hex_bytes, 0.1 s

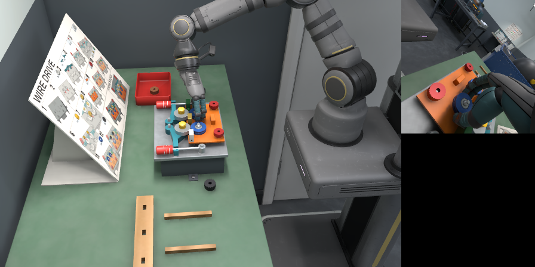R -10 662 850, 0 100 0, 22 0 -98, 36, tips 12 14 104, 21 63 105, 6 63 105. Base. Camera 1583, 0 66 76, 100 0 0

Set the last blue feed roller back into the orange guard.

7FB7FF7DA8008008007EE8008008008008008007FF80E7FE800800800
